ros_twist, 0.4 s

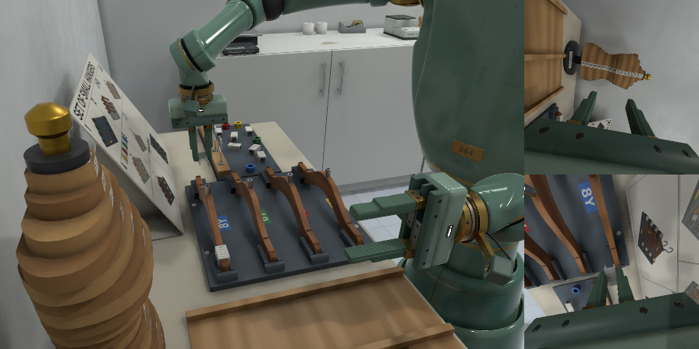R 496 -384 99, -1 0 -100, 93 -38 -1, 17. L 541 78 189, 93 -36 0, 0 0 100, 52. Base. Camera 869 322 487, -53 -70 -49, -80 60 0

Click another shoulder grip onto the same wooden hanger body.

right_twist: {linear: {x: 0.028, y: 0.014, z: -0.058}, angular: {x: 0.00, y: 0.00, z: 0.04}}
right_gripper: {position: 0.009}
left_twist: {linear: {x: 0.000, y: 0.000, z: 0.000}, angular: {x: 0.00, y: 0.00, z: 0.00}}
left_gripper: {position: 0.052}
cmd_vel: {linear: {x: 0.000, y: 0.000}, angular: {z: 0.000}}
